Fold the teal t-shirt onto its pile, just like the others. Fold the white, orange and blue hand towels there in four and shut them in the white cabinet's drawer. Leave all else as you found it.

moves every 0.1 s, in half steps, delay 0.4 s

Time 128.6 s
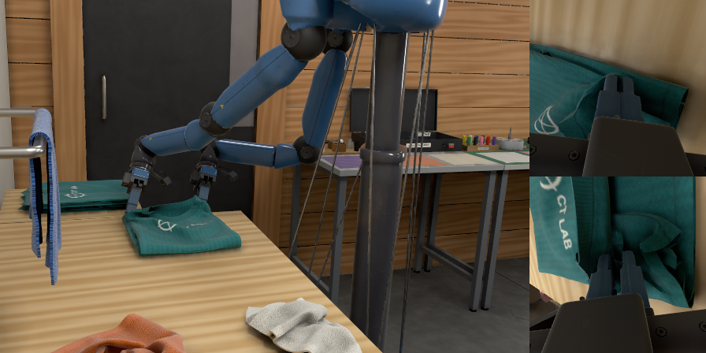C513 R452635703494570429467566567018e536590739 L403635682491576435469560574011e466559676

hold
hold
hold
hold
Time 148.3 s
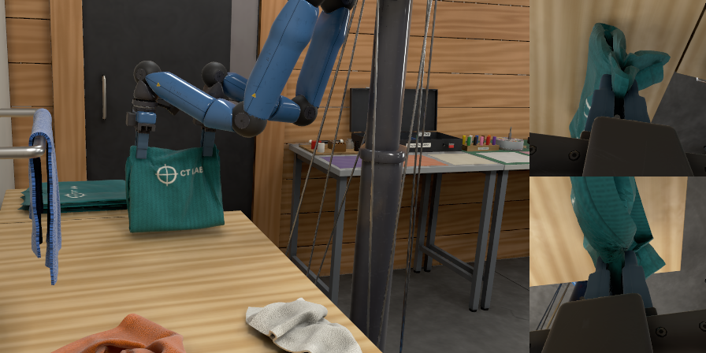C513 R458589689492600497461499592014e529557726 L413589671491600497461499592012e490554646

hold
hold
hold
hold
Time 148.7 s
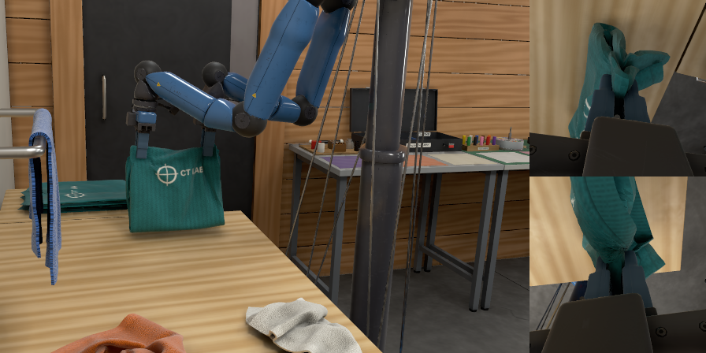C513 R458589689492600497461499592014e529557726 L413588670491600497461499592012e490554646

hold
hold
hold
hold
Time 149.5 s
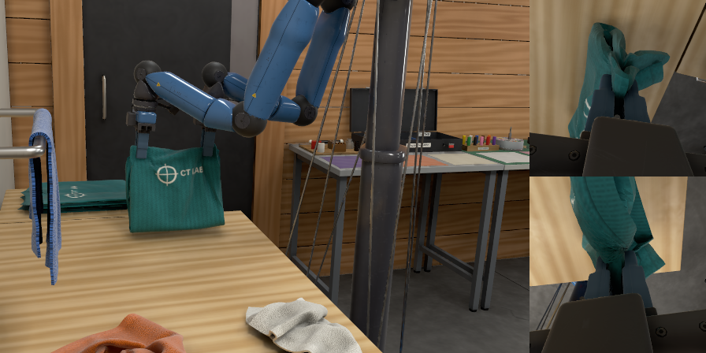C513 R458589689492600497461499592014e529557726 L413588670491600497461499592012e490554646

R495496511503494500500 L499496504501496501500
R488490521507490501500 L497492506507490501500
R481486531511484503500 L494486509511484500500
R475484540516480501500 L492484511513480501500
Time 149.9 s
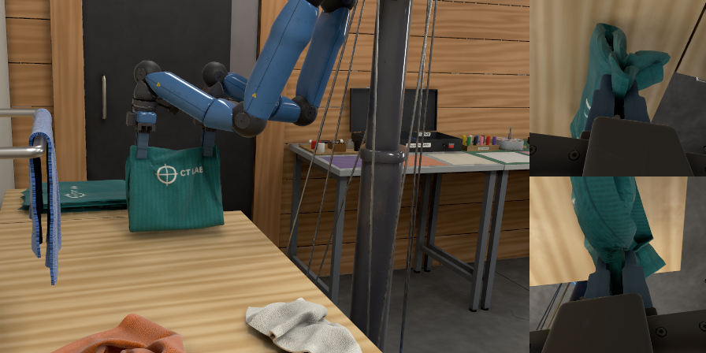C513 R458588689492600497461499592014e529557726 L413588670491600497461499592012e490554646

R471482544517478500500 L490482513516478501500
R470482546517476503500 L490482513517476503500
R470482546517476503500 L492482511517476503500
R472482543516476504500 L496482510516476501500
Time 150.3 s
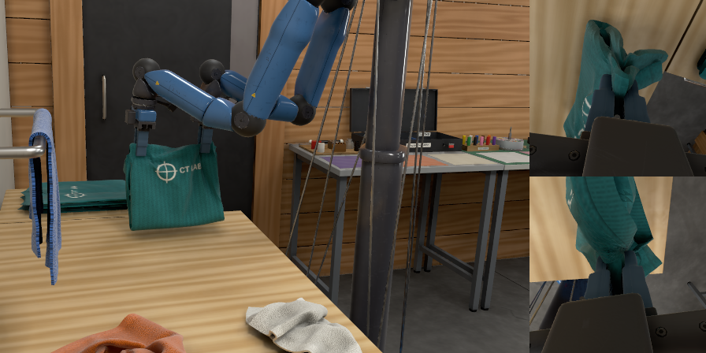C513 R454586695491599504451492587014e526556725 L412586672490599504451492587012e489554646

R475486532511472505500 L504484501511474503500
R476490522507472504500 L511490491506472506500
R476490516504472504500 L515492487503470506500
R478490515503470506500 L515492487504470504500
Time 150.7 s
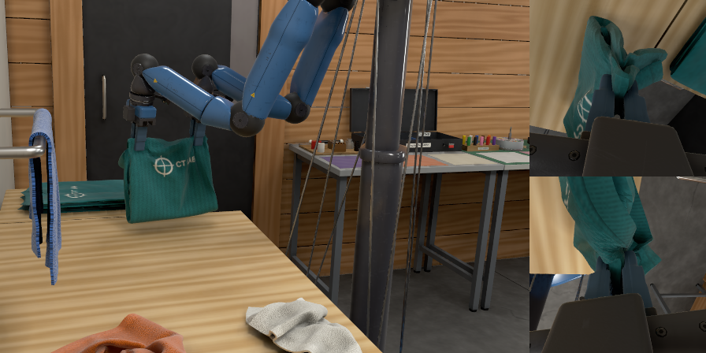C513 R447582705487598514436481575014e523555725 L410582675487598514436481575012e488554645

R478490515503470506500 L515492487503472503500
R478492515504472504500 L514492488501472504500
R478492515504472504500 L514492488503472506500
R478492515503474506500 L514492488504474504500
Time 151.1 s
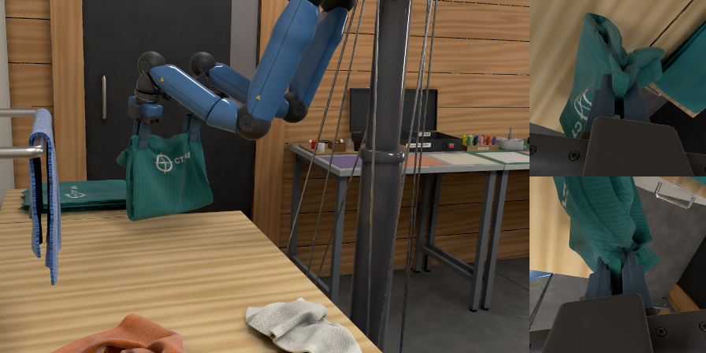C513 R442581709482597515424477560014e522555726 L412580673481597514424476560012e492555643

R483494512503478506500 L511494491503478503500
R489496506503484503500 L507494493501484501500
R494496503501492501500
R499498501
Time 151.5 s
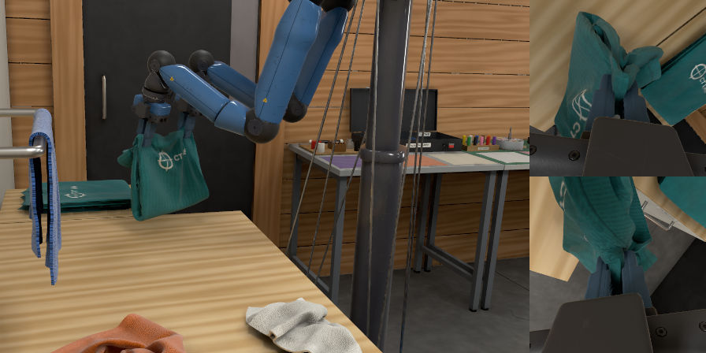C513 R436579713474596512413472540014e521555728 L416579670474596512413472540012e499557641

hold
hold
hold
B500499501
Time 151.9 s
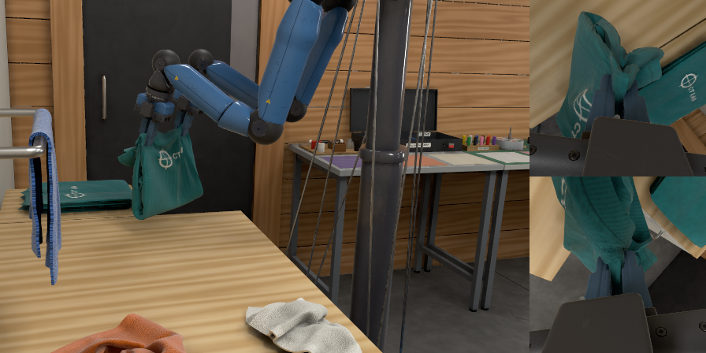C513 R435578714472595511411470533014e521555728 L417578669473596511410471534012e500558641

B499492505
B498482512
B497472518
L506496508499498501500 B497463524
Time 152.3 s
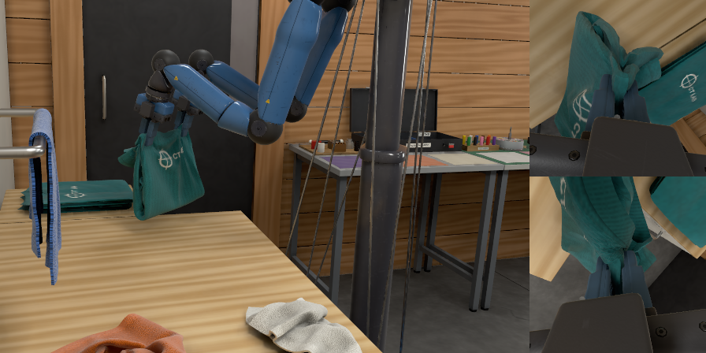C513 R435578714472595511411470533014e521555728 L417578669473596511410471534012e500558641

B497456528
L504498507499500501500 B496451532
B496448534
B496447535
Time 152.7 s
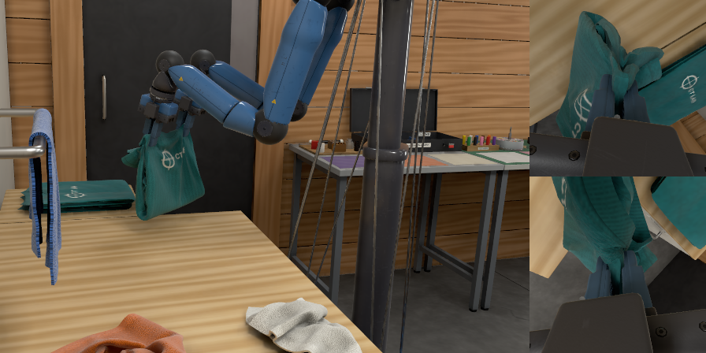C513 R437578717472595510409470528014e523555737 L421578671473596509409471528012e507558649

B497449534
B497452532
B497457529
B497464525
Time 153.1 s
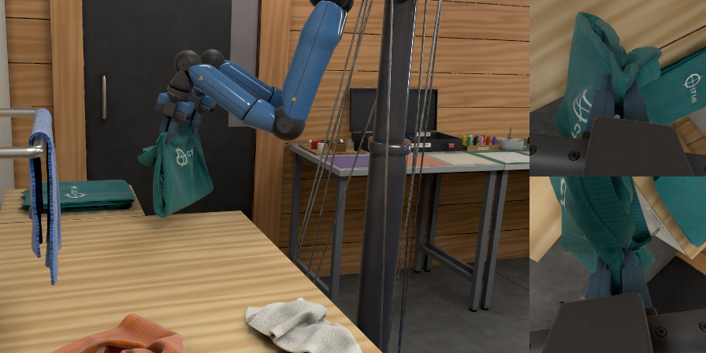C513 R442578727470595506407470519014e524555755 L431578680471596506406471519012e518558666

B497472519
B498481513
B499491506
L498500493 B501495503
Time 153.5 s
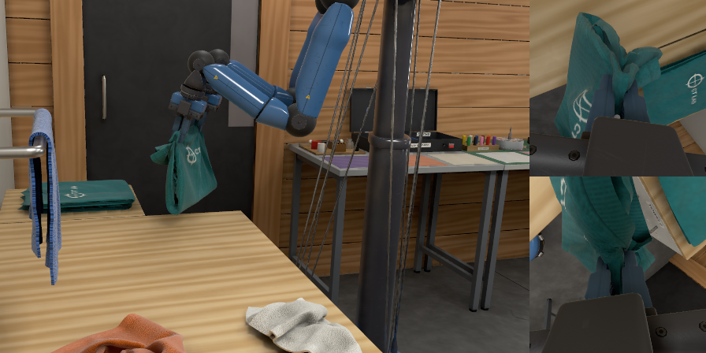C513 R444578736470595503405470510014e524555770 L438578688471596503405471511012e526558681

B502490506
B504478513
B507467518
B509458523
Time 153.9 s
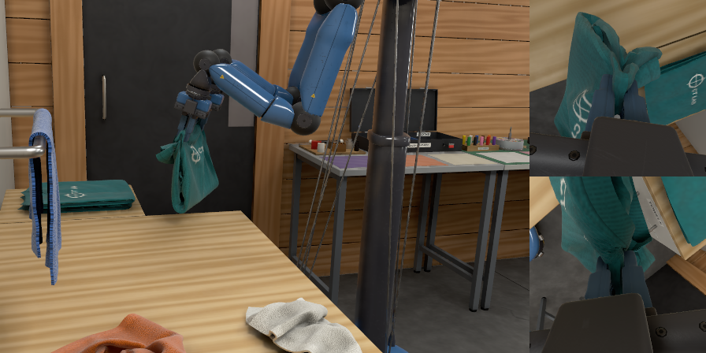C513 R445578738470595503405470508014e524555775 L440578690471596502405471508012e528558685

B511450527
B512444531
B514441534
B515439537
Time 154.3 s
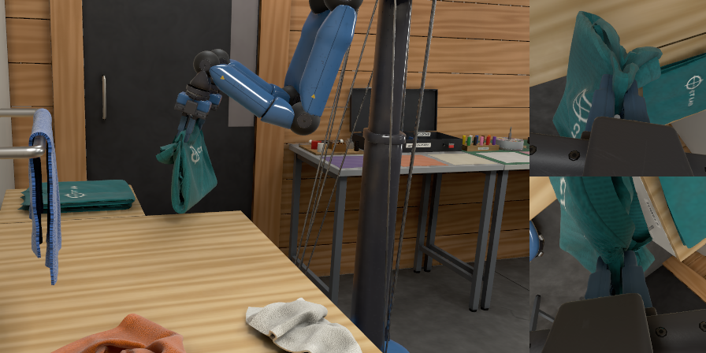C513 R443578741470595502405470504014e521555781 L440578693471596502405470504012e528558692

B515438537
B515437536
B514439535
B513443533
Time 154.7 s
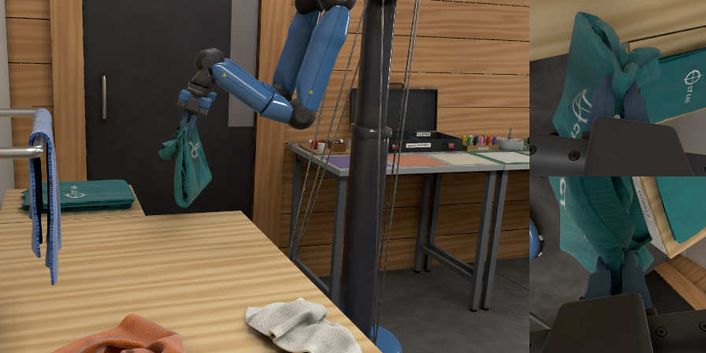C513 R436578757470595498405470493014e508555806 L438578708471596498405471493012e526558718

B512448530
B510455526
B508464522
B506473516
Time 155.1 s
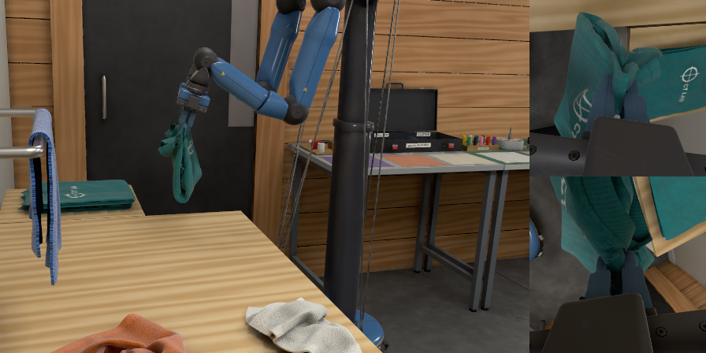C513 R427578769470595495406470483014e494555826 L435578722471596495406471483012e522558740

B504482511
B502491505
B503496502
B508493502
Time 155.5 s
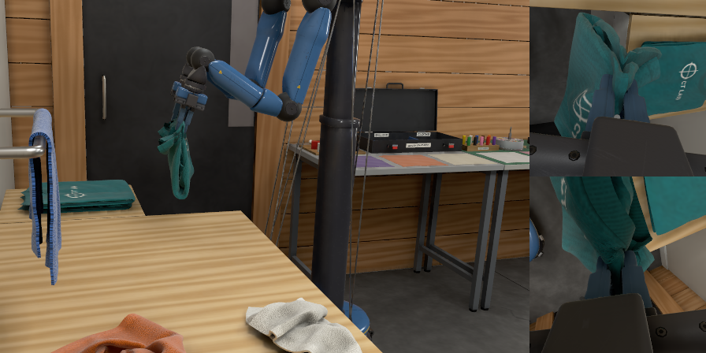C513 R421578776471595492408470476014e484555837 L432578729472596493407471476012e518558754

B516486505
B523480508
B527476509
B530473510
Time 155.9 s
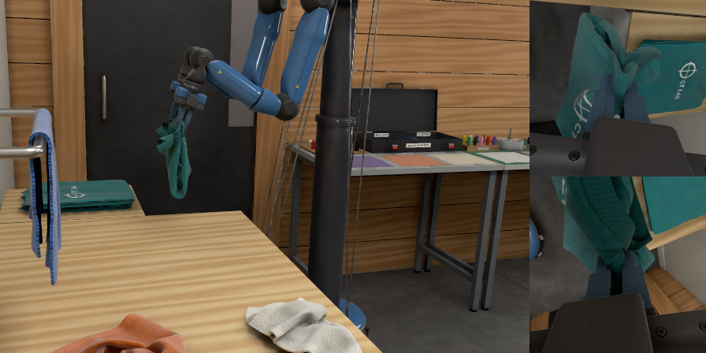C513 R420578777471595492408470475014e482555839 L432578730471596492408470475012e517558756

B531472511
B530473511
B527476509
B522481508
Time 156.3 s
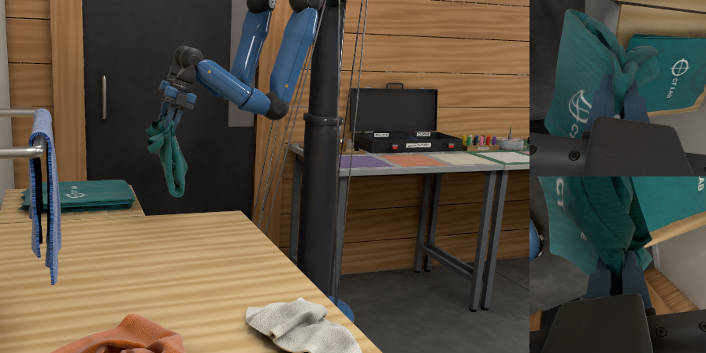C513 R406578779471595492409470473014e466555843 L419578733472596492408471473012e503558761

B516486506
B510491504
hold
hold
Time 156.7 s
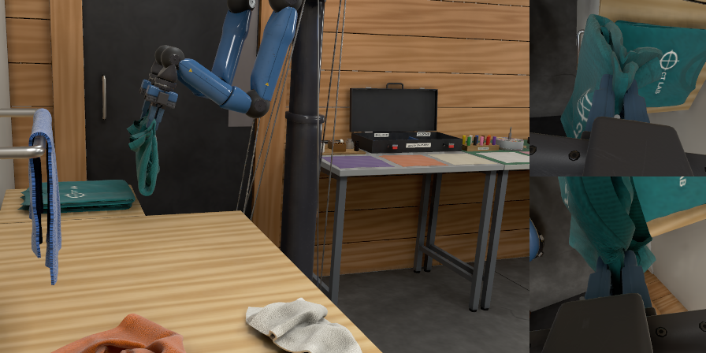C513 R393578781472595491409470470014e453555846 L407578735472596491409471470011e492558765

hold
hold
hold
hold
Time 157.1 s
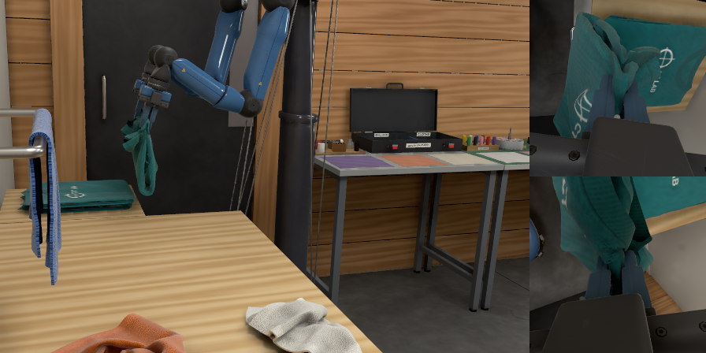C513 R389579782472595490410470469014e447555848 L403578736473596491409471469011e487558767

hold
hold
hold
hold
